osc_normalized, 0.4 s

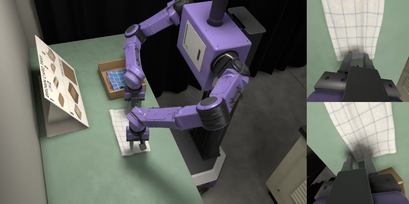R 406 27 36, 0 4 -100, 97 -24 -1, 37. L 456 240 35, -2 -4 -100, -97 24 1, 37. Base. Camera 699 940 1185, -26 -60 -75, -94 32 7

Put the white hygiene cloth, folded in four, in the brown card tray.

[-0.080, 0.100, 0.024, -0.001, -0.001, -0.372, 0.22, 0.157, -0.113, 0.022, -0.005, -0.007, -0.370, 0.21, 0.000, 0.000, 0.000]
